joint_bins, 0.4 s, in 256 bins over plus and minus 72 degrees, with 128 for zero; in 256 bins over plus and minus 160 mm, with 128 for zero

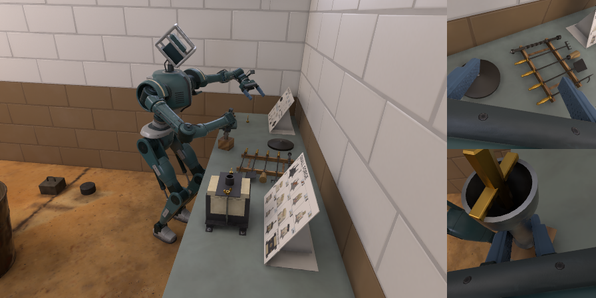R joints 62 14 -78 89 -74 62 -60, 348 135 134, -41 67 -61, 85 53 0, 26. L joints 68 80 -52 128 -111 55 33, 491 268 341, 78 -29 -55, -35 -94 0, 110. Torso joints 355. Base. Camera 1100 -1409 826, -40 80 -44, 89 46 2

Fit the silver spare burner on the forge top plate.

137 128 131 133 133 131 136 0 128 128 128 128 128 128 128 255 127 128 128 128
